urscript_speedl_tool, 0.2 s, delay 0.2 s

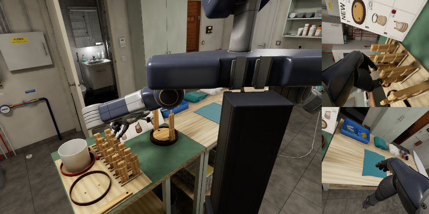R 444 413 1002, 0 100 0, -27 0 96, 96, tips 15 -12 123, 21 106 124, 4 106 125, -13 107 122, -28 104 102. L -281 603 850, -50 76 -41, 64 0 -77, 14, tips 15 -27 124, 15 -68 126, 7 -43 74, -10 -40 66, -22 -39 60. Base. Camera 1645, -2 45 89, 100 4 0

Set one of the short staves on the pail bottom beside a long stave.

speedl(in_tool([0.000, 0.000, 0.000, 0.00, 0.00, 0.00]), a=5) # right
rq_move(0) # right
set_thumb([0.000, 0.000, 0.000]) # right
set_index([0.000, 0.000, 0.000]) # right
set_middle([0.000, 0.000, 0.000]) # right
set_ring([0.000, 0.000, 0.000]) # right
set_little([0.000, 0.000, 0.000]) # right
speedl(in_tool([0.024, 0.000, 0.031, 0.00, 0.00, 0.00]), a=5) # left
rq_move(217) # left
set_thumb([0.000, 0.000, 0.000]) # left
set_index([0.000, 0.000, 0.000]) # left
set_middle([0.000, 0.000, 0.000]) # left
set_ring([0.000, 0.000, 0.000]) # left
set_little([0.000, 0.000, 0.000]) # left
set_base([0.000, 0.000, 0.00])
